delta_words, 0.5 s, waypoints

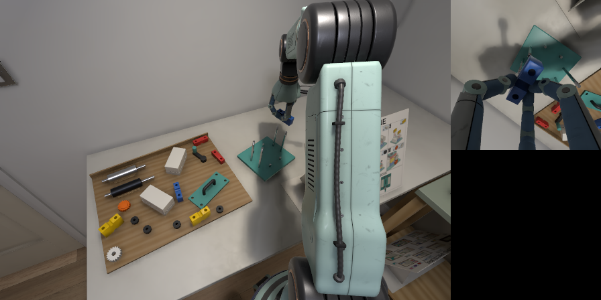R 209 519 639, 7 100 5, -77 8 -64, 13, tips 0 -23 146, 7 8 143, -7 8 143. Base. Head -39 48. Camera 721, 0 74 67, 100 0 0

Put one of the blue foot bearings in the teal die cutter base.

R right 3 down 41 away 4 tipnear 1 cw 1 tipright 1 close 13t500514494i493492495m508491494 B500500500 E501500
